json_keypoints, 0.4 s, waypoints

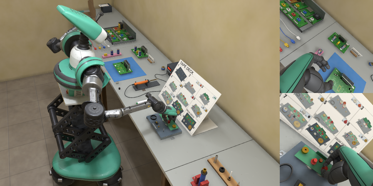R 423 -467 52, 7 0 -100, 100 5 7, 0, tips 15 35 124, 17 55 125, 7 45 63, -10 43 57, -22 42 51. L 361 427 199, 33 -72 -61, -53 -67 51, 32, tips 15 -24 124, 24 -70 125, 6 -70 125, -10 -40 66, -21 -39 60. Base. Camera -209 -1427 1096, 33 73 -60, 91 -41 2
{"right": {"points": [414.5, -467.7, 171.9, 413.3, -468.0, 51.5, 433.4, -467.0, 52.9], "thumb": [14.7, 34.9, 123.6], "index": [16.7, 55.3, 124.6], "middle": [6.7, 44.7, 63.4], "ring": [-9.8, 43.0, 56.9], "little": [-21.6, 41.6, 51.4]}, "left": {"points": [321.7, 513.4, 271.3, 347.6, 409.2, 211.9, 375.2, 444.0, 185.3], "thumb": [14.6, -23.6, 124.0], "index": [23.8, -70.4, 125.4], "middle": [6.2, -70.4, 125.4], "ring": [-9.9, -40.2, 66.2], "little": [-21.1, -39.3, 59.6]}, "base": [0.0, 0.0, 0.000]}

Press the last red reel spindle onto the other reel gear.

{"right": {"points": [415.7, -470.5, 170.2, 412.9, -470.2, 49.8, 432.8, -469.3, 51.0], "thumb": [15.7, 44.7, 120.5], "index": [18.1, 45.7, 121.8], "middle": [6.7, 44.7, 62.9], "ring": [-9.8, 43.3, 55.7], "little": [-21.3, 41.7, 51.1]}, "left": {"points": [324.5, 511.1, 272.1, 350.4, 407.1, 212.3, 377.7, 441.9, 185.9], "thumb": [14.8, -23.0, 123.9], "index": [23.8, -70.7, 125.4], "middle": [6.2, -69.6, 125.4], "ring": [-9.9, -40.3, 65.6], "little": [-21.5, -39.2, 59.1]}, "base": [0.1, 0.0, 0.000]}
